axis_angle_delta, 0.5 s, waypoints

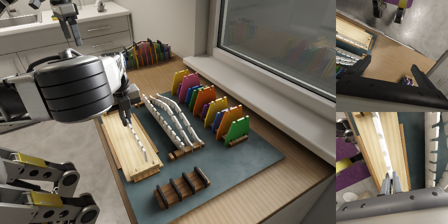R 389 -221 87, 0 0 -100, 98 -22 0, 6. L 391 103 294, 0 0 -100, 0 100 0, 110. Base. Camera 179 -728 528, 48 63 -61, 77 -64 -5

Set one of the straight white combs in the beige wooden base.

right position: -3.8 0.8 -1.3; rotation: 0.66 -0.32 0.68 0.3; gripper: 0.0
left position: 0.0 0.1 0.0; rotation: 0.32 -0.95 -0.05 0.3
base: 0.0 0.0 0.0
